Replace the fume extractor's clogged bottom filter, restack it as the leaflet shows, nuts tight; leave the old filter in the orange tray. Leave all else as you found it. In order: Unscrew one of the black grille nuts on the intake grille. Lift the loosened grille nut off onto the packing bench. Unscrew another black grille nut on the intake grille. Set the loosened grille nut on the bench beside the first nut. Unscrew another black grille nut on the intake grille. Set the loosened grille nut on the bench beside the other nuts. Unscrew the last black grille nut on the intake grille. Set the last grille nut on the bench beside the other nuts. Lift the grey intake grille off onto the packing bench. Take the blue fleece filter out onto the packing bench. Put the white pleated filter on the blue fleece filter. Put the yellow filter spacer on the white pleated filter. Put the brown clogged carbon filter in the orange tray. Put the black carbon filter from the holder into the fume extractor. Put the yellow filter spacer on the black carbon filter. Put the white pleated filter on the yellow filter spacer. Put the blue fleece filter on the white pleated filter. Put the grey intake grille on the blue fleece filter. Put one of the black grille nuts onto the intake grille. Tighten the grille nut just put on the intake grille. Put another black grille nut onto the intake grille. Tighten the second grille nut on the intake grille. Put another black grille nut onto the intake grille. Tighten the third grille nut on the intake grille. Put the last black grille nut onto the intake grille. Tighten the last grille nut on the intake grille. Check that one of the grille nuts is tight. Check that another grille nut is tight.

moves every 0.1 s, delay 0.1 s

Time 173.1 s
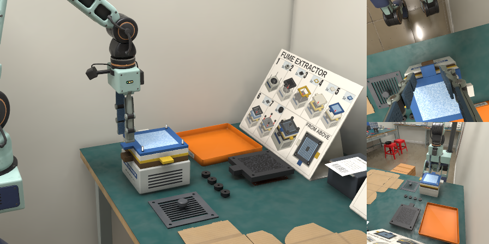C523 R461662617501600499459501591052e397539586

hold
hold
R500506500
R501511500
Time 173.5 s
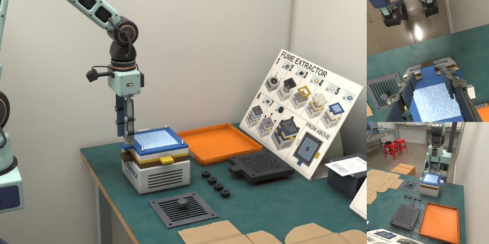C523 R461663617500600500459500591052e398540586

R501511500e503503511
R500508500e502502509
R500505501e502501504
hold
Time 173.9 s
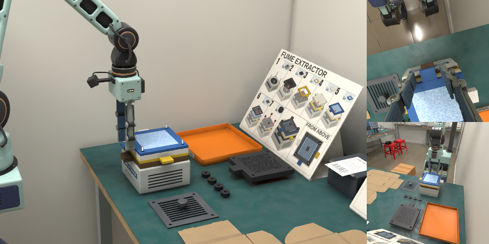C523 R461667617500600500459500591052e399541590

hold
R500500500500500500468
hold
hold
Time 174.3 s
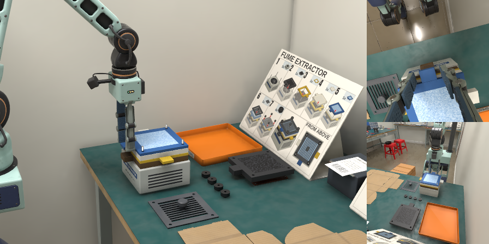C523 R462668617500600500459500591049e400541590

hold
hold
hold
hold
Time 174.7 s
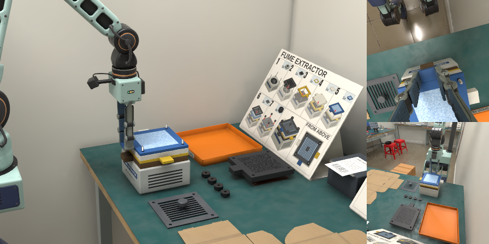C523 R462668617500600500459500591031e400541590

hold
R499494500
R499487500
R500482499
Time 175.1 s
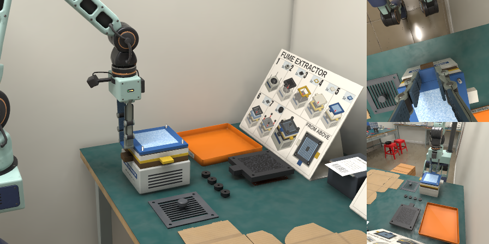C523 R461666617500600500459500591031e399540590

R499479501
R492480511
R485484523
R477491536
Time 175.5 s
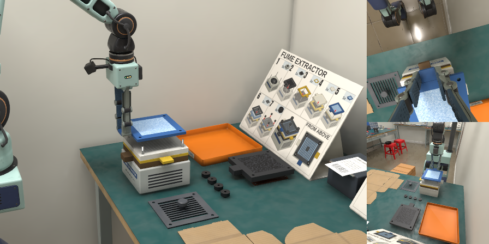C523 R459657620500600500459500591031e395539585

R471498544
R468503547
R468506548
R471512545501501501500
